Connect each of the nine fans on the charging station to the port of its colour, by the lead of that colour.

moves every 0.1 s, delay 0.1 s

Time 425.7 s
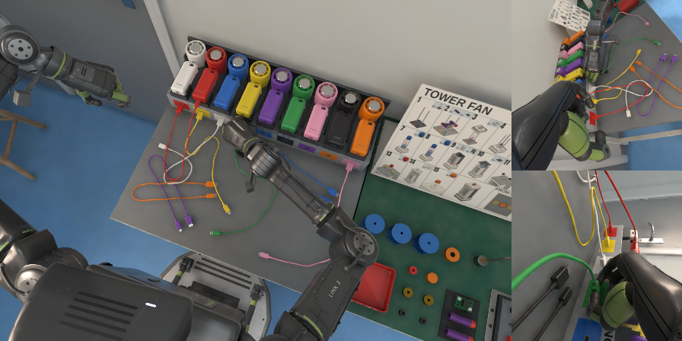C572 R489730360517570570406490533004t518533607i518560609m506545563r490543556l478542550e558697267 L413682352501600500400501507026t516481606i516425607m506456574r490460566l479461559e346652300

Rt503526482
hold
R506501504500500499500t504527481i507473479
R506501504500499497500t504528480i507473478
R506501505500498496500
R507501505499499496500
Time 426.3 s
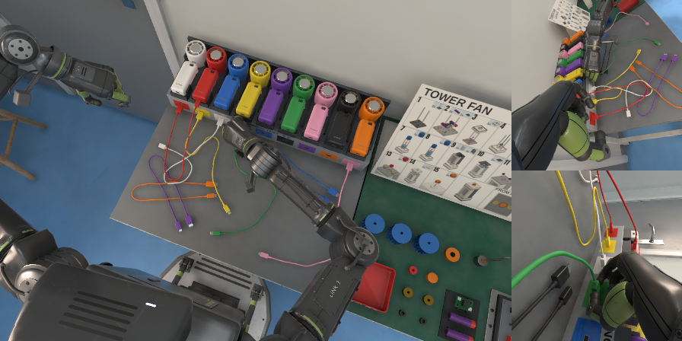C572 R489730360518569570405494531004t519533606i518561608m506545563r490543556l478542550e558696267 L413682352501600500400501507026t516481606i516425607m506456574r490460566l479461559e346652300

R508501506499500497500i507472478
R508501507500500500500
R508501508501501502500
hold
R507501507500501500500
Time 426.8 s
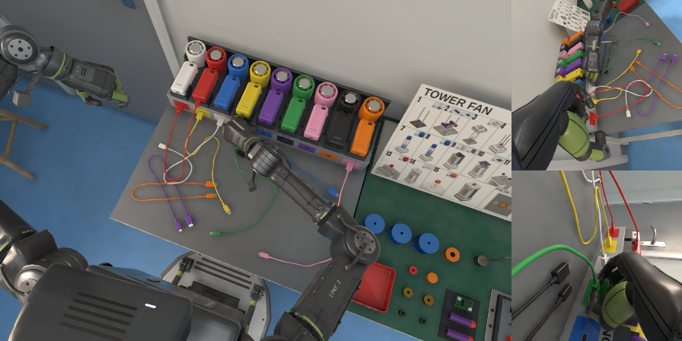C572 R490730360518569570405494530004t520534605i518561608m506545563r490543556l478542550e558695268 L413682351501600500400501507026t516481606i516425607m506456574r490460566l479461559e346652300

R507501507500501499500
hold
hold
R504500502t502526482i507472479
R502499499t501520488i505478486
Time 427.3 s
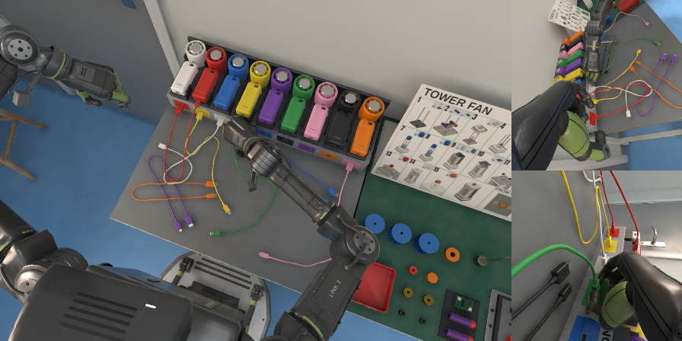C572 R490730360519568570405495530004t520534606i518561608m506545563r490543556l478542550e558695268 L412682352501600500400501507026t516481606i516425607m506456574r490460566l479461559e346652300

R501499499t500507496i501491496
R501499499t500499500i500501500
Rt501497500i500503500
Rt501495500i500505500
R501499499t500496500
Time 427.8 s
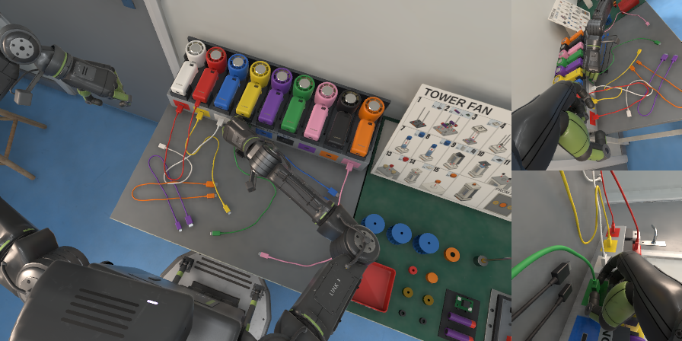C572 R490730360519569570405495531009t520531606i518564608m506545563r490543556l478542550e558696268 L413682352501600500400501507026t516481606i516425607m506456574r490460566l479461559e346652300

Rt500498500
hold
hold
R499500497501501499500
R498500495502502497500
R497500494502502496500t499500500m500499503r500499502l500499501
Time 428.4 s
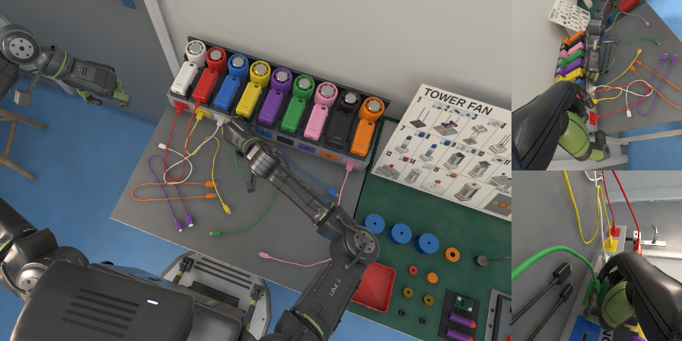C572 R489730359521567571405496532012t520529606i518566608m506545563r490543556l478542550e558697267 L413682352501600500400501507026t516481606i516425607m506456574r490460566l479461559e345652300

R498499494503502496500t498500500m500500506r500498506l500498505
Rm500500506r500499504l500499504
Rm500500506r500497504l501498504
R501499499500501500500i500499499m500499505r500498504l501499504
Rt499505501i500494500m500499505r500499505l501499505
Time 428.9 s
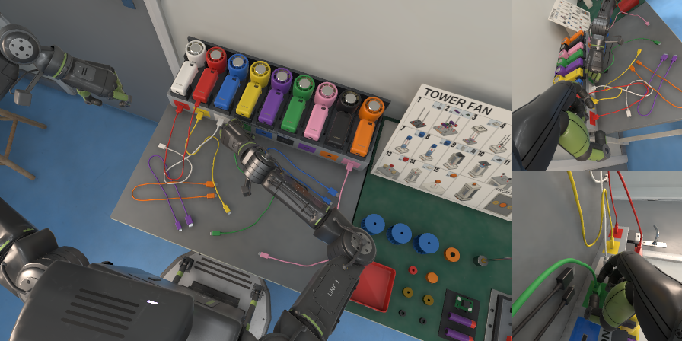C572 R489730358525565572406499534011t518529606i518566608m506544572r490540563l479539556e557699267 L413682352501600500400501507026t516481606i516425607m506456574r490460566l479461559e345652299

Ri500495500
Ri500495500m500500501
Rt500499499i500499499
Rt501506496i502491495m500500498r500500499l500501499
Rt502515491i504483490m500500497r500500497l500500497
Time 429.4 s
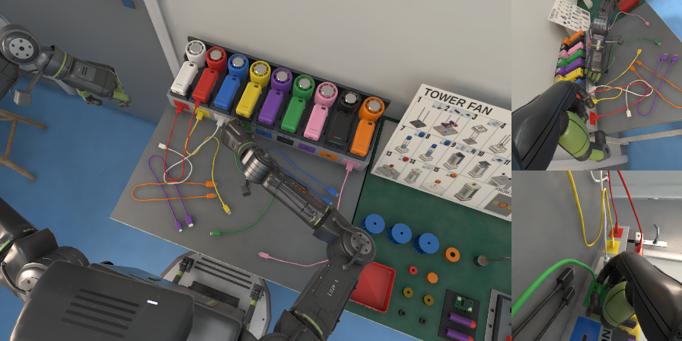C572 R489730358526565572406499534005t518532606i518561608m506543574r490540566l479539559e557699267 L413682352501600500400501507026t516481606i516425607m506456574r490460566l479461559e345652299

Rt503522487i505479486m500500497l501500497
Rm500500497r500500497l501500497
Rt502523487i505477485m500500497r500500497l501501497
Rm500500497r500500497
Rt502522486i505477484m500500497r500500497l500500498
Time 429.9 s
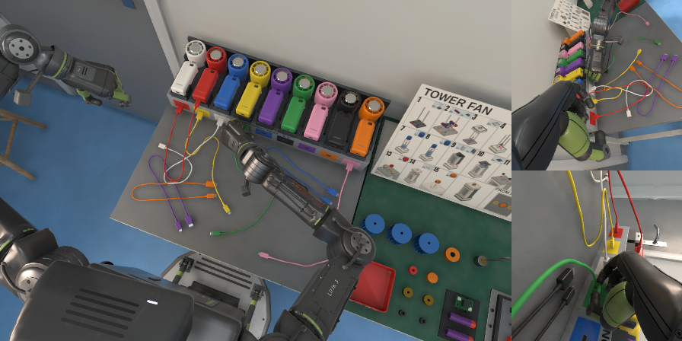C572 R489730358525565572406499534004t518533607i518561609m507543569r490540561l479540555e557699267 L413682352501600500400501507026t516481606i516425607m506456574r490460566l479461559e345652299

R501499499i505477483m500500497r500501497l500500498
hold
R502499501500499500500t503527481i506473479m500500497r500501498l500501498
R504499503500498501500t504528480i507472477r500501498
R506500505t504529479i507471476m500501498
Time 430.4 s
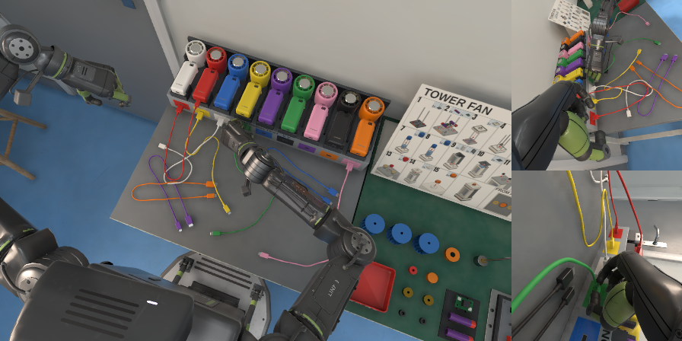C572 R489730358524565572405498533003t518534606i518561609m507543564r490541557l479540552e557698267 L413682352501600500400501507026t516481606i516425607m506456574r490460566l479461559e345652300

R508500508r499501499l500501499
R509500509500500500500m500501499r499501499
R509501509501500501500
R508501506t502526481r500501499
R507500505500501500500
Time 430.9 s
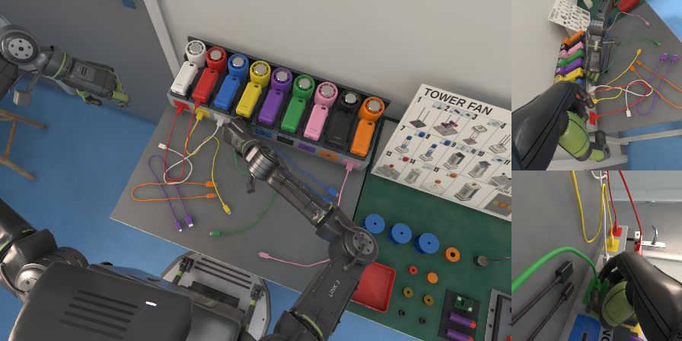C572 R490730361522565573405497531003t520536605i518563609m507545563r490542556l478541551e558697267 L413682352501600500400501507026t516481606i516425607m506456574r490460566l479461559e346652300

R506500505499501498500
R505499505
R505499505500501499500i508468475
R506499505
R507499505500501501500
